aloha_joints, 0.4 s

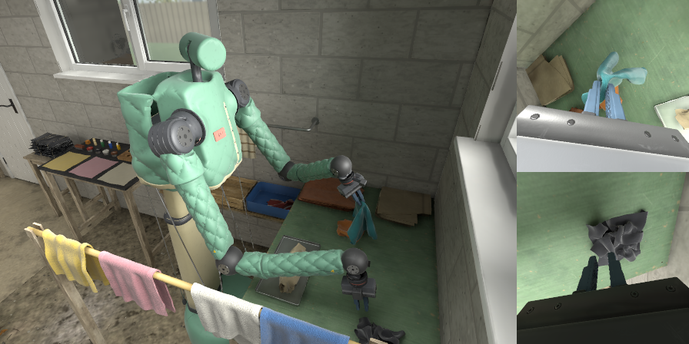R joints 18 5 -3 94 1 -98 -88, 807 -272 936, 24 -7 -97, 97 2 24, 19. L joints 22 18 -30 118 6 -107 -14, 725 144 1091, 45 13 -88, -62 -67 -42, 11. Torso joints 944. Base. Camera 793 -1050 1974, -36 77 -53, 92 39 -6
[0.380, 0.317, -0.518, 2.054, 0.110, -1.872, -0.249, 0.10, 0.312, 0.083, -0.053, 1.648, 0.021, -1.707, -1.538, 0.17, 0.944, 0.000, 0.000, 0.000]

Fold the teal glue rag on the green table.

[0.380, 0.317, -0.518, 2.056, 0.109, -1.872, -0.248, 0.06, 0.311, 0.083, -0.053, 1.650, 0.021, -1.708, -1.538, 0.17, 0.944, 0.019, 0.001, 0.001]
